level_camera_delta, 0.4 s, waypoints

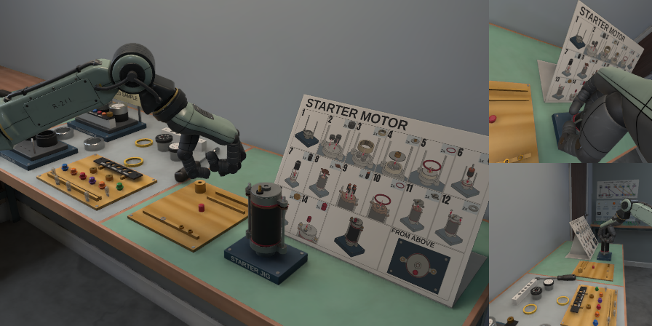R -60 436 864, 3 100 0, 98 -3 20, 5, tips 23 39 129, 24 73 131, 8 53 89, -13 48 80. Base. Camera 580, 0 42 91, 100 1 0

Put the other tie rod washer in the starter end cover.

R448536528500549500500t500500500i500500500m500500500r500500500 B500500500
